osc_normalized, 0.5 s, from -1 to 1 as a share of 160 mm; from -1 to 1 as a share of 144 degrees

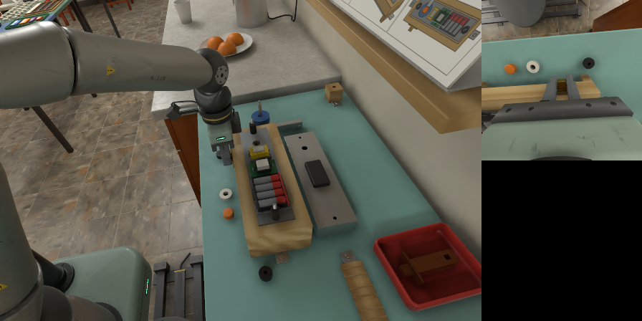R 390 305 60, -1 0 -100, -1 100 0, 18. Camera 422 -174 524, 0 70 -71, 98 -13 -13

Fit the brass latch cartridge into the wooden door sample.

[0.002, -0.003, 0.036, -0.001, 0.000, 0.000, 0.40]
